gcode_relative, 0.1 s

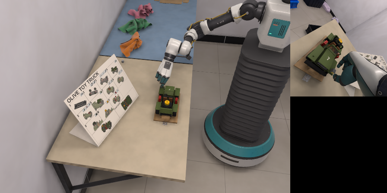R 497 -507 890, 8 -27 -96, 96 26 0, 13, tips 15 28 124, 15 67 126, 6 44 74, -10 40 66, -21 39 60. Base. Camera 1545 -93 1877, -64 -32 -70, -44 90 -1

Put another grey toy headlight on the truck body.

G91 G1 X-0.1 Y0.3 Z2.1 A0.0 B0.0 C0.0 S12.8
